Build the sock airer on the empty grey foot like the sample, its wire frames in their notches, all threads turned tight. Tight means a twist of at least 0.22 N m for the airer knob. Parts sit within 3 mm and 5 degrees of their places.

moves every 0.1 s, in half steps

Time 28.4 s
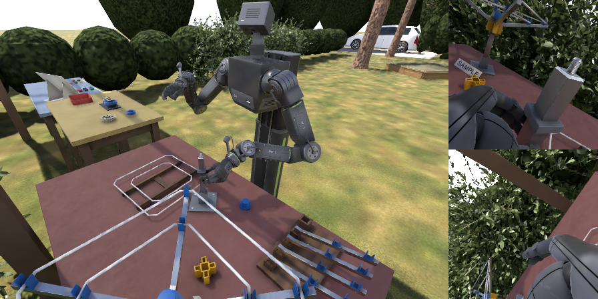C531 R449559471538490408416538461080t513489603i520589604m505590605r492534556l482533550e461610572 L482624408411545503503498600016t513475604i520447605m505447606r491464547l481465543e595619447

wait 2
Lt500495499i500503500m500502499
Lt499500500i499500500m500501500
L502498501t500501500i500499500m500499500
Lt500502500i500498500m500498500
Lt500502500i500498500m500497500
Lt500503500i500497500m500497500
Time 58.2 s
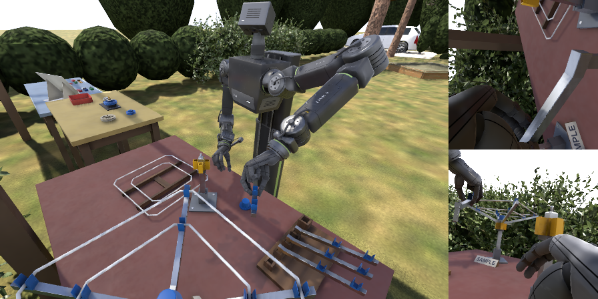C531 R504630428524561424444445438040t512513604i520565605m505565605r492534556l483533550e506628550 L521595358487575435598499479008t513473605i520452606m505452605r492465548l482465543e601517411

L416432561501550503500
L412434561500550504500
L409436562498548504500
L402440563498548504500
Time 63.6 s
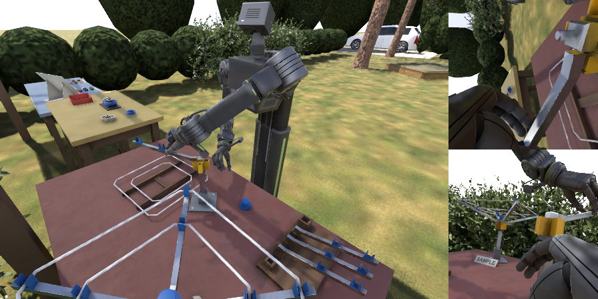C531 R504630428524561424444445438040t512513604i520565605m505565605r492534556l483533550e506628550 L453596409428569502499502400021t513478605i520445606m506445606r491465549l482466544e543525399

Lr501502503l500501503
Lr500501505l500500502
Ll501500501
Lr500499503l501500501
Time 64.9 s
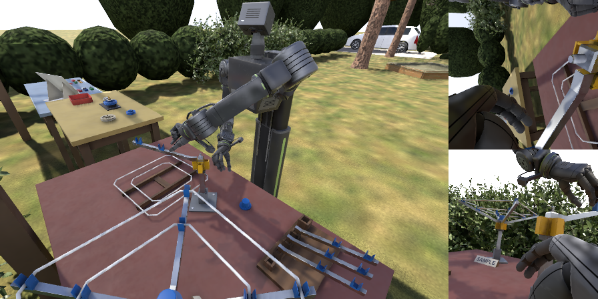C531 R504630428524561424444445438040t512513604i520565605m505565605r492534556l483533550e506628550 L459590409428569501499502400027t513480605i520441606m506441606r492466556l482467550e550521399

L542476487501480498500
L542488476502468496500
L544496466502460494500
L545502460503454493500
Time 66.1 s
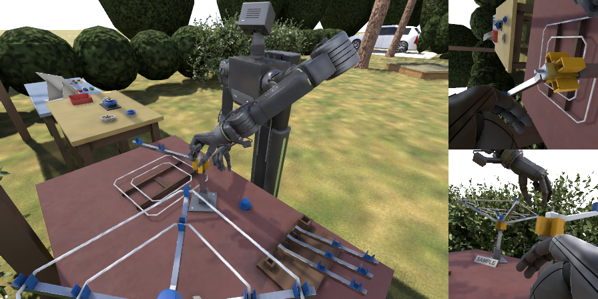C531 R504630428524561424444445438040t512513604i520565605m505565605r492534556l483533550e506628550 L481593387450575458565501424027t513480605i520441606m506441606r492466556l482467550e576516401

L543524453500452496500
L544526456500452496500
L544528456498452495500
L545530454498454495500
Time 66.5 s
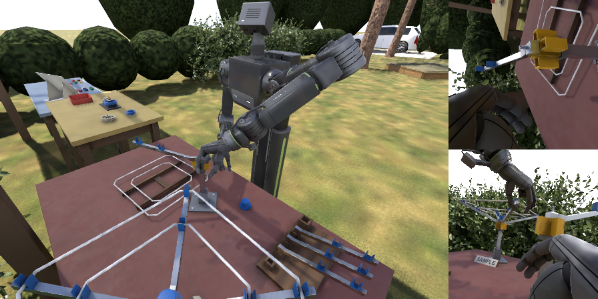C531 R504630428524561424444445438040t512513604i520565605m505565605r492534556l483533550e506628550 L489598378466577446584499445027t513480605i520441606m506441606r492466556l482467550e580518401

L545532454497454497500
L548534453497454497500
L550536453496452498500
L554538453496452498500
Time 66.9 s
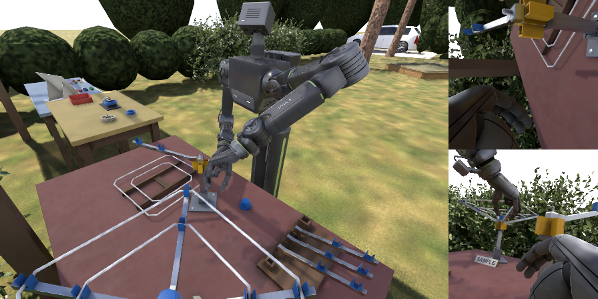C531 R504630428524561424444445438040t512513604i520565605m505565605r492534556l483533550e506628550 L497604369484577438595496470027t513480605i520441606m506441606r492466556l482467550e584523400

L556540454498452499500
L560542454498452499500
L564544455497452501500
L569546455497452501500
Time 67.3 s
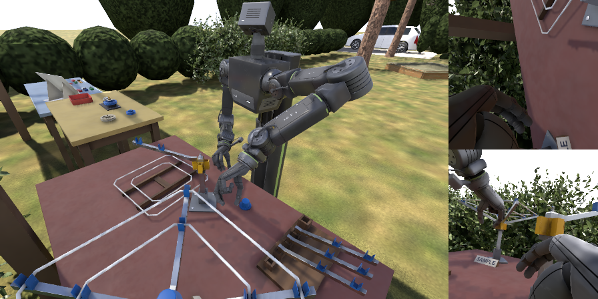C531 R504630428524561424444445438040t512513604i520565605m505565605r492534556l483533550e506628550 L508611360502576435600496498027t513480605i520441606m506441606r492466556l482467550e589532399

L576546453497454501500
L585548453497454503500
L593548452497454503500
L602548453498452504500
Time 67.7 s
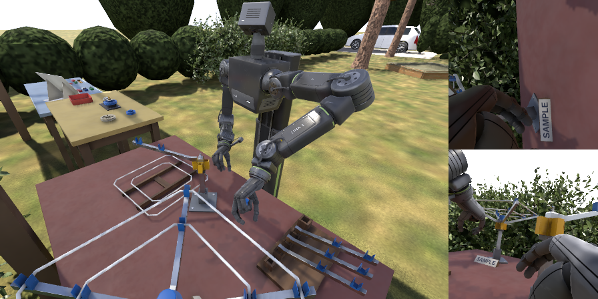C531 R504630428524561424444445438040t512513604i520565605m505565605r492534556l483533550e506628550 L522620352518576437597498526027t513480605i520441606m506441606r492466556l482467550e594539399

L609544452498452504500
L616540451500452504500
L620536450501454503500
L618528451501456503500
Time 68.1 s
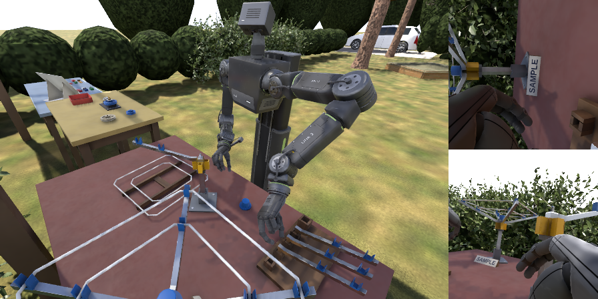C531 R504630428524561424444445438040t512513604i520565605m505565605r492534556l483533550e506628550 L541628343533577445586500551027t513480605i520441606m506441606r492466556l482467550e596539399

L609520456501458503500
L583510467499468502500
L557504478500478500500
L528500490
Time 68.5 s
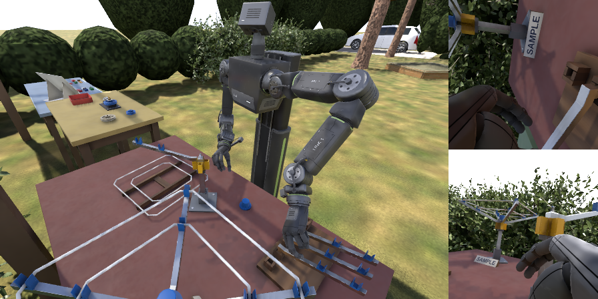C531 R504630428524561424444445438040t512513604i520565605m505565605r492534556l483533550e506628550 L557631337542577453574501568027t513480605i520441606m506441606r492466556l482467550e596539400

L512498496
L504498502500498500500
hold
hold
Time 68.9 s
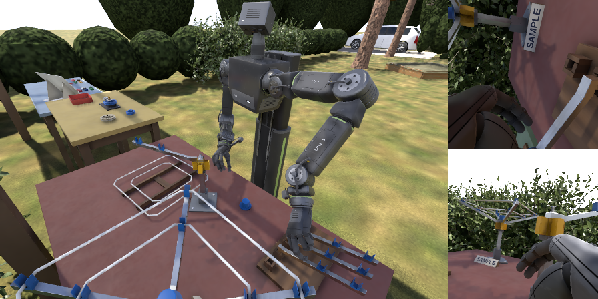C531 R504630428524561424444445438040t512513604i520565605m505565605r492534556l483533550e506628550 L559631336544577454572500569027t513480605i520441606m506441606r492466556l482467550e596539400

L507510494
L512522486499500497500
L517530479
L518530482
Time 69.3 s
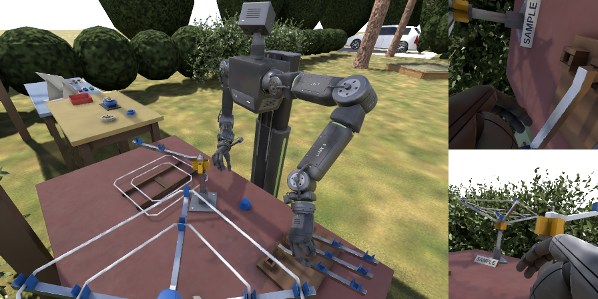C531 R504630428524561424444445438040t512513604i520565605m505565605r492534556l483533550e506628550 L561635333545577454572500570027t513480605i520441606m506441606r492466556l482467550e597542399

L517526485501500498500
L515520489
L509512495
hold
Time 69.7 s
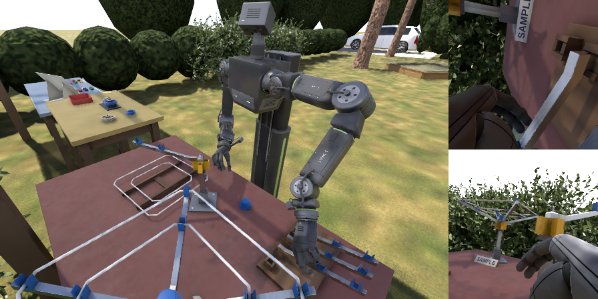C531 R504630428524561424444445438040t512513604i520565605m505565605r492534556l483533550e506628550 L563639331545577455572499569027t513480605i520441606m506441606r492466556l482467550e597546399

hold
hold
Lt500496499i500506499m500504499
Lt500494500i500508500m500506500
hold
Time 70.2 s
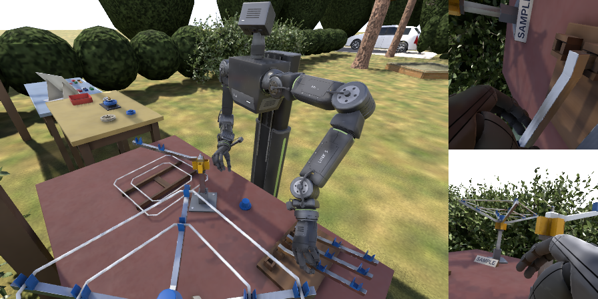C531 R504630428524561424444445438040t512513604i520565605m505565605r492534556l483533550e506628550 L563639331545577454572499569018t513477605i520446606m506445605r492466556l482467550e597547399

Lt500496500i500506500m500505500
Lt500495500i500507500m500506500
Lt500495500i500507500m500506500
Lt500495500m500506500
